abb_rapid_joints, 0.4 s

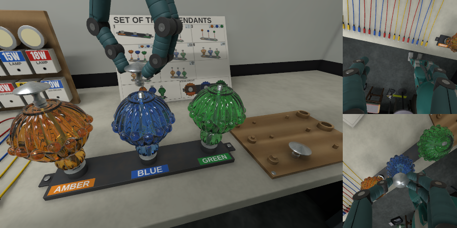R joints 102 45 -72 109 98 -90 -146, 397 -44 197, -1 0 -100, -63 -78 1, 29, tips 0 -23 145, 12 23 146, -12 23 146. L joints 11 125 10 117 -55 82 -55, 335 372 292, 0 0 -100, 7 -100 0, 126, tips 0 75 145, 12 -74 147, -12 -74 147. Torso joints 470. Base. Head -18 32. Camera 193 -27 242, 80 -26 -53, -31 -95 0
T_ROB_R: MoveAbsJ [101.5,45.3,-72.4,108.7,98.5,-90.2,-145.9], vmax, fine, tool0;
T_ROB_R: g_MoveTo 28.8;
T_ROB_R: Set_thumb [0.0,-22.9,145.2];
T_ROB_R: Set_index [11.5,22.9,146.0];
T_ROB_R: Set_middle [-11.5,23.3,146.5];
T_ROB_L: MoveAbsJ [10.6,125.0,10.2,116.6,-55.2,81.7,-55.3], vmax, fine, tool0;
T_ROB_L: g_MoveTo 126.1;
T_ROB_L: Set_thumb [0.0,75.1,145.4];
T_ROB_L: Set_index [11.5,-74.1,146.5];
T_ROB_L: Set_middle [-11.5,-74.1,146.5];
Set_torso [470.2];
Set_base [0.0,0.0,0.0];
Set_head [-17.9,32.3];

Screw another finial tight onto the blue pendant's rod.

T_ROB_R: MoveAbsJ [101.0,45.3,-72.7,109.2,97.7,-89.6,-145.4], vmax, fine, tool0;
T_ROB_R: g_MoveTo 13.9;
T_ROB_R: Set_thumb [0.0,-12.9,142.3];
T_ROB_R: Set_index [11.5,15.7,144.3];
T_ROB_R: Set_middle [-11.5,13.8,143.7];
Set_base [-0.1,0.0,0.0];
